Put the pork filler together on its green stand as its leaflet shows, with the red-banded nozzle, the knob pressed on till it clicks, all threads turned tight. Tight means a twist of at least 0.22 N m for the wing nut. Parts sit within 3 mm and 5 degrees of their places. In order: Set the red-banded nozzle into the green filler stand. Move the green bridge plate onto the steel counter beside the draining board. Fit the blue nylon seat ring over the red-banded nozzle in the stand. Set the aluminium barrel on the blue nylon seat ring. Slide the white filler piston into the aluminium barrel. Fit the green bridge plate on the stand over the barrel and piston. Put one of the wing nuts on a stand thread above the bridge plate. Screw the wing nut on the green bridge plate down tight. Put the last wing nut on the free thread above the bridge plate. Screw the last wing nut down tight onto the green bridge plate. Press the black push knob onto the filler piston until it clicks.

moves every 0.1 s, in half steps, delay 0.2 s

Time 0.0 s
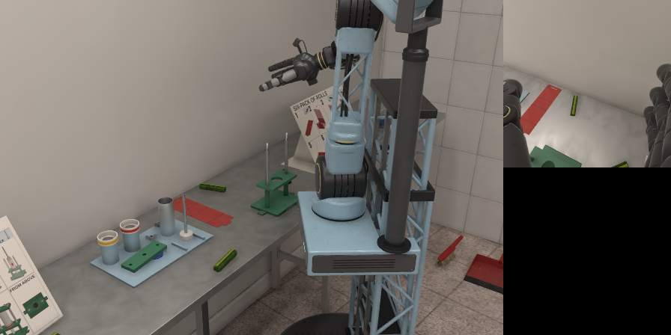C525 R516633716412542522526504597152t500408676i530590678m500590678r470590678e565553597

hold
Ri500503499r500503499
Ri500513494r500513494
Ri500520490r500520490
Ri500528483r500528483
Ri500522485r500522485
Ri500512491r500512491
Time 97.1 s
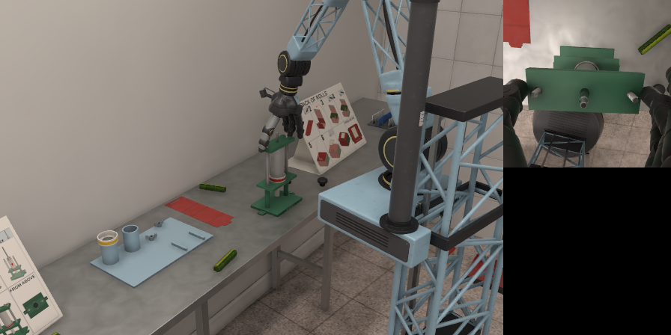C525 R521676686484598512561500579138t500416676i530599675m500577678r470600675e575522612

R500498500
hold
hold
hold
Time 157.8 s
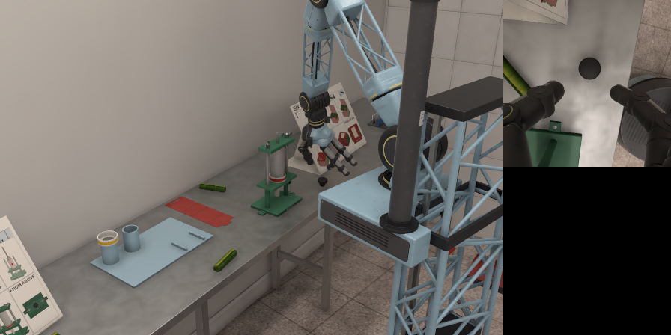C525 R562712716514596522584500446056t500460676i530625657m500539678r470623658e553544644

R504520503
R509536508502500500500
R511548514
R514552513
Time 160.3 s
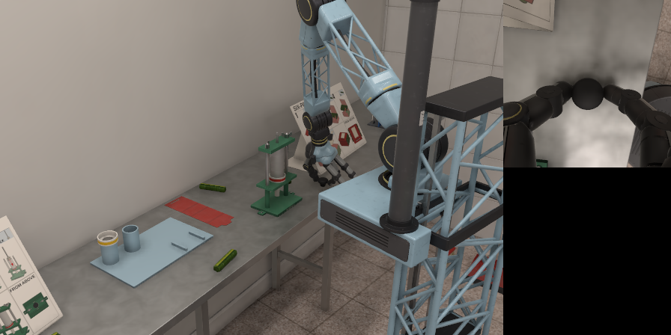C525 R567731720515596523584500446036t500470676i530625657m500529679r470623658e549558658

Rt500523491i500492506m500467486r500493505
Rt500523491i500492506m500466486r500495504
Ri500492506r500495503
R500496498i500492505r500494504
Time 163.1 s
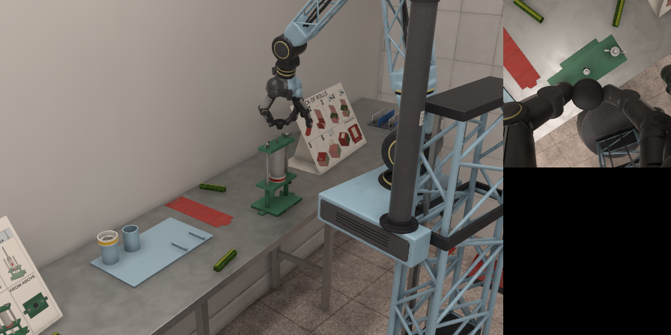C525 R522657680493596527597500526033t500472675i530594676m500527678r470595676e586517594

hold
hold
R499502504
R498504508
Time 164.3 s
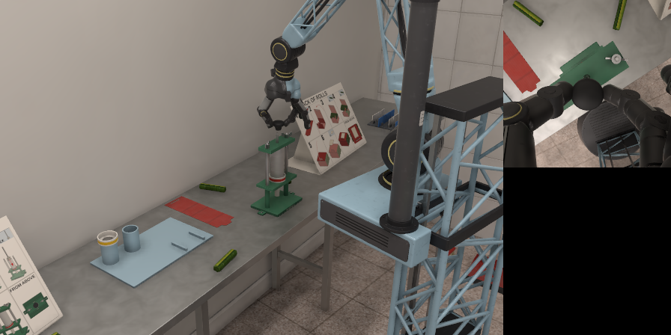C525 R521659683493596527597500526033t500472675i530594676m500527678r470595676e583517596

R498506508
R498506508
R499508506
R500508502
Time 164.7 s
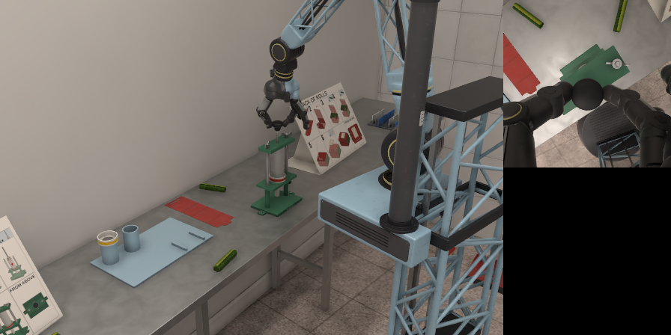C525 R520660685493596527597500526033t500472675i530594676m500527678r470595676e581518598

R500510500
R500510500
R500510500
R500510500
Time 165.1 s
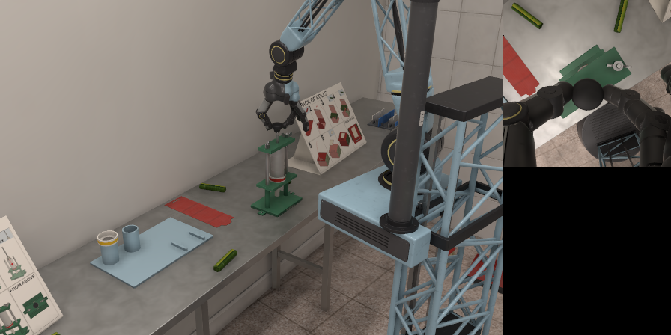C525 R520662685493596527597500526033t500472675i530594676m500527678r470595676e579518599

R500510500
R500510500
R500510500
R502510500
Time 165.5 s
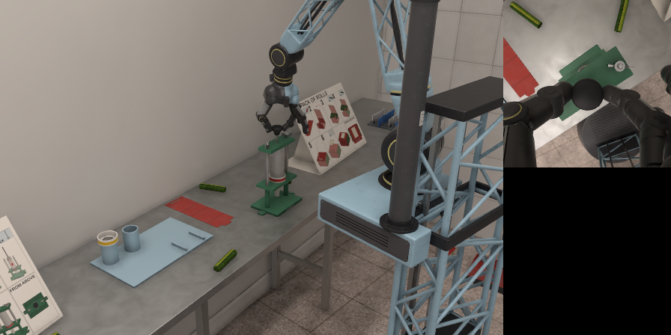C525 R520664685493596527597500526033t500472675i530594676m500527678r470595676e578519600

R500500500
R500498500
hold
hold
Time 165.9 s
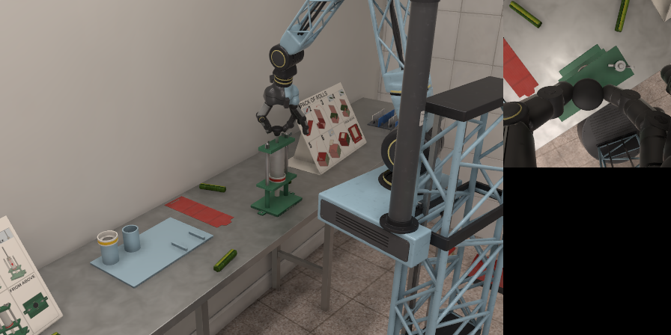C525 R520665685493596527597500526032t500472675i530594676m500528678r470595676e577519600

hold
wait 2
R500504500
R500506500
R500508500
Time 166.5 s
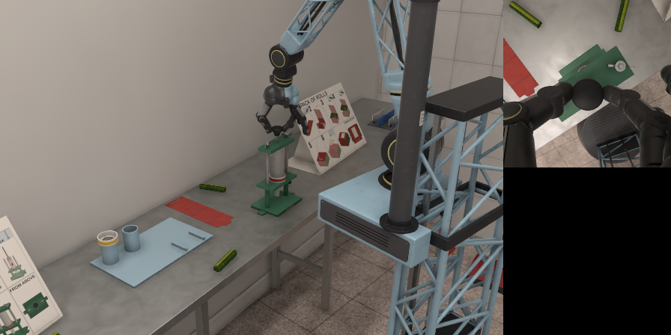C525 R520665685493596527597500526032t500472675i530594676m500528678r470595676e577519600

R500510500
R502514500
R502516500
R500518500
R500520500
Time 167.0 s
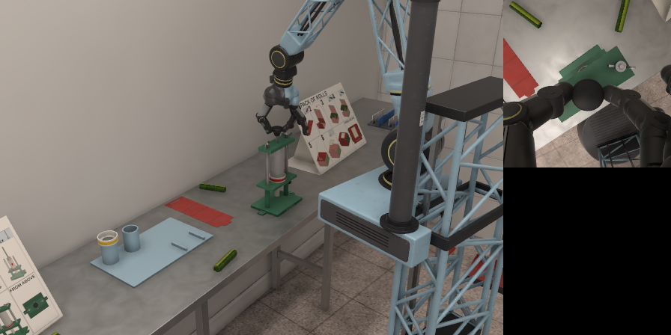C525 R520665685492596527597500526032t500472675i530594676m500528677r470595676e577519600

R500500500
hold
hold
hold
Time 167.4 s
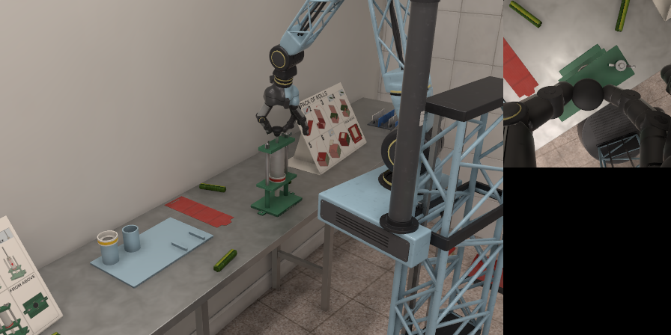C525 R520665685492596527597500526032t500472675i530594676m500528677r470595676e577519600

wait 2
R502502500t500515495m500477492
R502500500t500504499m500494499
Rt500499500m500500501
R500502500m500501500
Rt500499500
Rm500500499
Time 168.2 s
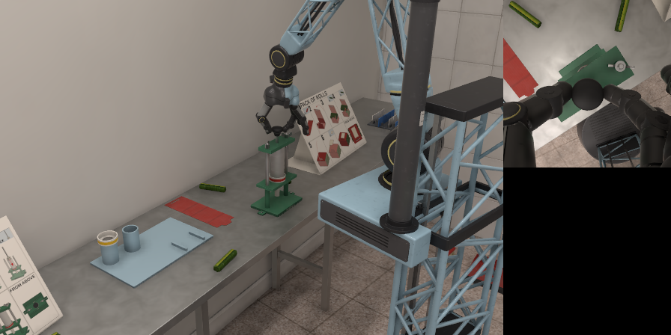C525 R520665685493596527597500526036t500470675i530594676m500529678r470595676e577519600

R500500500t500496500i500502499m500503500r500502499
Rt500491500i500513494m500508500r500514493
Rt500486500i500520489m500511500r500520489
Rt500490500m500508500r500519488
Ri500515489r500514489
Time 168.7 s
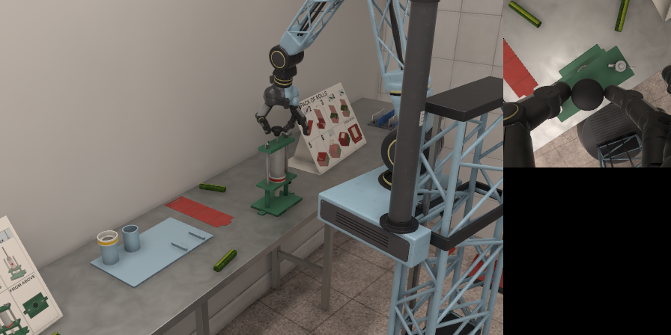C525 R520665685493596527597500526043t500467675i530598675m500533678r470599674e577519600

R500496500i500512491r500511491
R500478500t500496500m500504500
R502454498t500493500i500506496m500507500r500505496
R505424495t500490500m500510500
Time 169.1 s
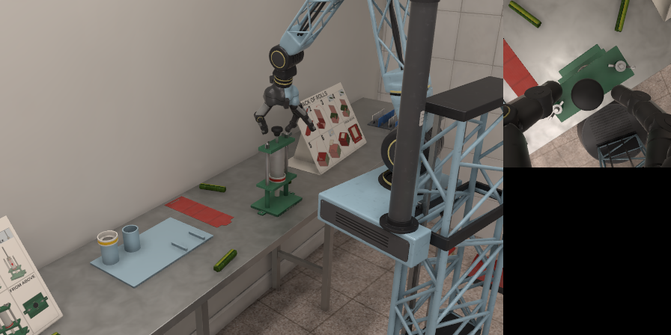C525 R520665685493596527597500526060t500457675i530619661m500540678r470620661e577519600

R508406489t500489500m500511500
R516404479t500490500m500509500
R524414470
R524434472
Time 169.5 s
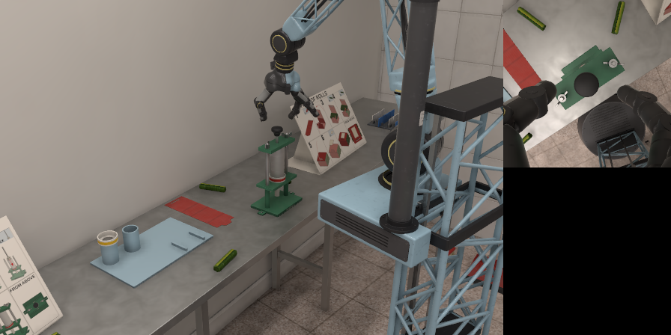C525 R521651684492596527597500526078t500449675i530625657m500550678r470624657e587516593

R516456479
R508480489
hold
hold
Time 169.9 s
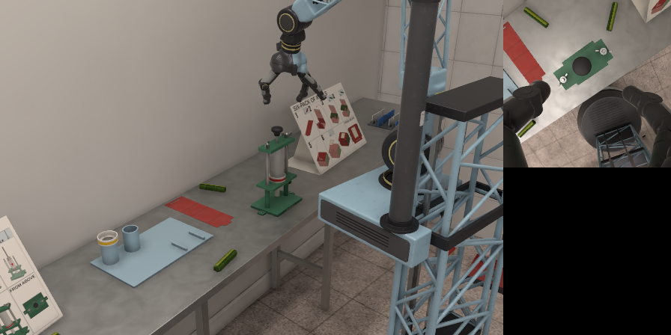C525 R525636679492596527597500526089t500443675i530625657m500555678r470624657e601515585

hold
hold
hold
hold
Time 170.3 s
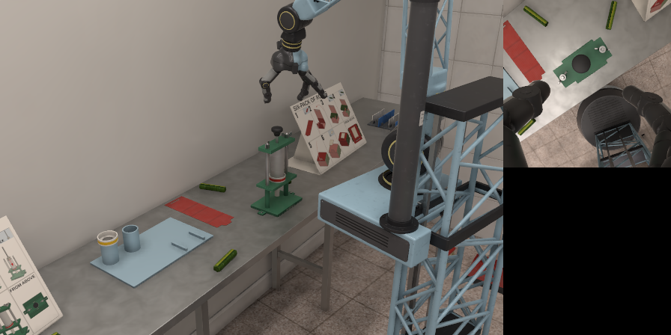C525 R526635678493596527597500526089t500442675i530625657m500555678r470624657e601515585

hold
hold
hold
hold
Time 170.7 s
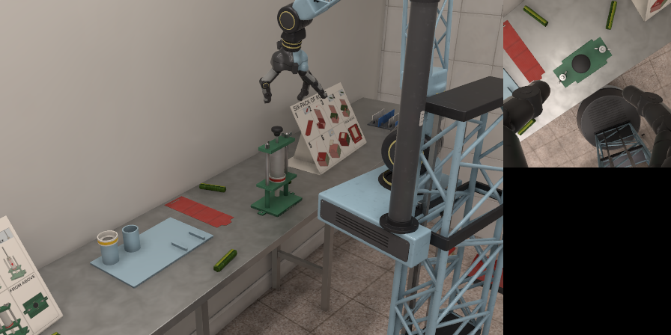C525 R526635678493596527597500526089t500442675i530625657m500555678r470624657e601515585

hold
hold
hold
hold
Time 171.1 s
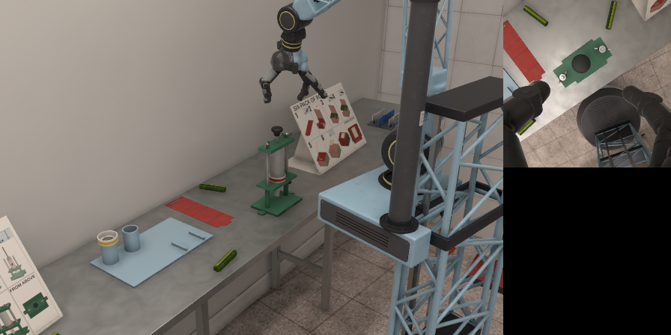C525 R526635678493596527597500526089t500442675i530625657m500555678r470624657e601515585

done
